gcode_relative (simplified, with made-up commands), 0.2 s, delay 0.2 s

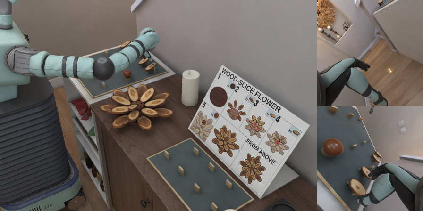R 661 -223 904, 32 -3 -95, 0 100 -3, 57, tips 12 5 105, 17 74 106, 3 74 105. L 179 491 809, 0 0 -100, -100 0 0, 81, tips 13 10 103, 18 -89 104, 3 -90 105. Base. Camera -70 -1558 1816, 40 68 -62, 86 -51 -1

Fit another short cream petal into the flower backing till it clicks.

T1 G91 G1 X3.5 Y0.3 Z-16.8 A1.2 B-0.7 C0.5 S48.4
T1 M100 (thumb) 0.0 1.9 0.0
T1 M100 (index) 0.0 -2.0 0.0
T1 M100 (middle) 0.0 -2.4 0.0
